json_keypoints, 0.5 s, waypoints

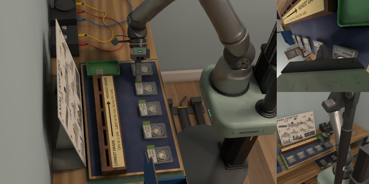R 407 -21 866, 1 67 -74, -1 -74 -67, 0. Camera 643 1015 2043, -15 -63 -76, -99 14 7
{"arm": {"points": [405.9, -101.8, 954.8, 407.6, -13.7, 872.7, 407.4, -28.5, 859.2]}}

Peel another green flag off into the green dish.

{"arm": {"points": [406.3, -102.3, 961.0, 408.0, -14.6, 878.4, 407.8, -29.5, 865.0]}}
